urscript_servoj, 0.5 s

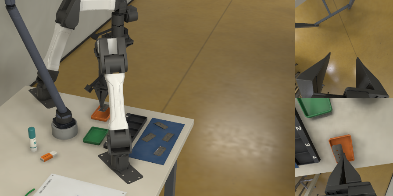R joints 65 28 86 66 89 29, 188 31 52, -1 1 -100, -59 81 2, 0. L joints 1 25 73 82 92 -1, 397 298 125, -1 3 -100, 3 100 3, 75. Camera -716 -1472 1087, 52 69 -50, 81 -59 3
servoj([1.1321, 0.4857, 1.4930, 1.1587, 1.5526, 0.5051]) # right
rq_move(255) # right
servoj([0.0229, 0.4360, 1.2762, 1.4360, 1.6002, -0.0092]) # left
rq_move(0) # left

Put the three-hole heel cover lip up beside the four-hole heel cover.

servoj([1.0155, 0.2479, 1.8009, 1.0918, 1.5562, 0.5249]) # right
